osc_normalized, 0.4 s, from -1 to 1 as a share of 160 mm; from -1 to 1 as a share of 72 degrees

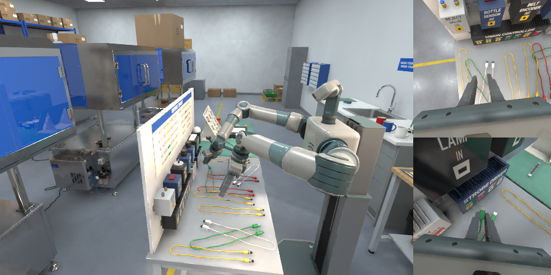R 720 -256 894, 37 -48 -79, -79 -61 0, 15. L 574 340 1060, 34 0 -94, -1 -100 0, 30. Base. Camera 544 1177 1623, 11 -93 -35, -99 -12 0

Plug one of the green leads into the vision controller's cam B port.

[-0.121, 0.475, 0.477, 0.025, 0.025, 0.261, 1.00, 0.000, 0.000, 0.000, 0.000, 0.000, 0.000, 0.53, 0.000, 0.000, 0.000]
